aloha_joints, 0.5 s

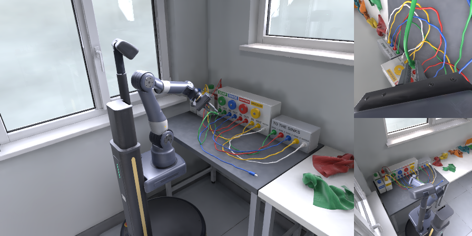R joints -9 -8 115 -50 57 -12, 394 -91 186, 47 -57 -67, -48 47 -74, 14. Torso joints 369. Base. Camera -585 -1111 812, 51 75 -42, 81 -59 -6
[-0.156, -0.141, 1.999, -0.867, 0.989, -0.216, 0.13, 0.369, 0.000, 0.000, 0.000]

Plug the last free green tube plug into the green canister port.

[-0.425, -0.071, 1.855, -0.855, 1.087, -0.610, 0.00, 0.369, 0.000, 0.000, 0.000]
